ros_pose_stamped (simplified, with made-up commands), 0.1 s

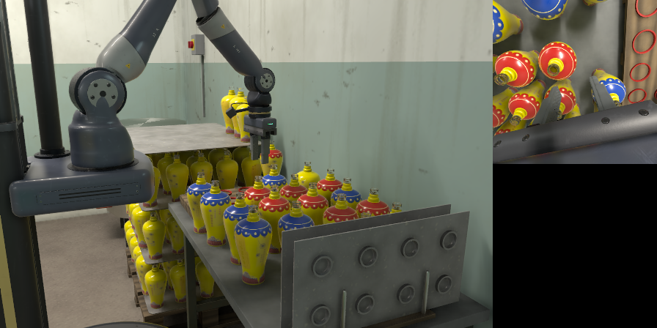R 497 65 231, 1 0 -100, -14 99 0, 47. Base. Camera 25 -1059 504, 35 91 -23, 93 -36 -1
pose: {position: {x: 0.4969, y: 0.0650, z: 0.2310}, orientation: {x: -0.072, y: 0.997, z: 0.001, w: 0.003}}
gripper: {position: 0.0475}
base: {forward: 0.0000, left: 0.0000, turn_left: 0.000}

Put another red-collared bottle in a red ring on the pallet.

pose: {position: {x: 0.4803, y: 0.0349, z: 0.2195}, orientation: {x: -0.037, y: 0.999, z: 0.001, w: 0.002}}
base: {forward: 0.0000, left: 0.0001, turn_left: 0.000}
